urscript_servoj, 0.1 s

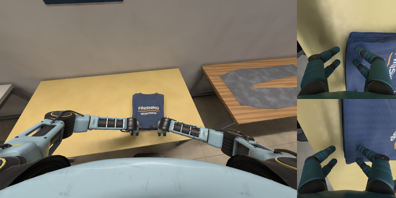R joints 24 30 -78 92 19 -67 72, 346 -97 67, 20 -1 -98, 98 -1 20, 50, tips 19 -33 131, 19 33 131, -19 33 131, -19 -33 131. L joints 46 29 -106 92 -149 59 87, 345 98 66, 19 0 -98, 98 -3 19, 34, tips 19 27 131, 19 -24 131, -19 -24 131, -19 24 131. Torso joints 945. Base. Head 0 57. Camera 123 0 831, 54 0 -84, 0 -100 0
servoj([0.4184, 0.5168, -1.3663, 1.6133, 0.3365, -1.1746, 1.2533]) # right
rq_move(140) # right
set_thumb([0.019, -0.033, 0.131]) # right
set_index([0.019, 0.033, 0.131]) # right
set_middle([-0.019, 0.033, 0.131]) # right
set_ring([-0.019, -0.033, 0.131]) # right
servoj([0.8003, 0.5091, -1.8463, 1.6095, -2.6055, 1.0334, 1.5172]) # left
rq_move(177) # left
set_thumb([0.019, 0.027, 0.131]) # left
set_index([0.019, -0.024, 0.131]) # left
set_middle([-0.019, -0.024, 0.131]) # left
set_ring([-0.019, 0.024, 0.131]) # left
set_torso([0.945])
set_base([0.000, 0.000, 0.0000])
set_head([-0.0013, 1.0000])

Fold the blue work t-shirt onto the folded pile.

servoj([0.4193, 0.5331, -1.3621, 1.6504, 0.3411, -1.1946, 1.2542]) # right
rq_move(124) # right
set_thumb([0.019, -0.039, 0.131]) # right
set_index([0.019, 0.038, 0.131]) # right
set_middle([-0.019, 0.039, 0.131]) # right
set_ring([-0.019, -0.039, 0.131]) # right
servoj([0.8089, 0.5224, -1.8427, 1.6417, -2.6016, 1.0524, 1.5196]) # left
rq_move(143) # left
set_thumb([0.019, 0.035, 0.131]) # left
set_index([0.019, -0.034, 0.132]) # left
set_middle([-0.019, -0.034, 0.131]) # left
set_ring([-0.019, 0.034, 0.131]) # left
set_head([-0.0033, 1.0000])
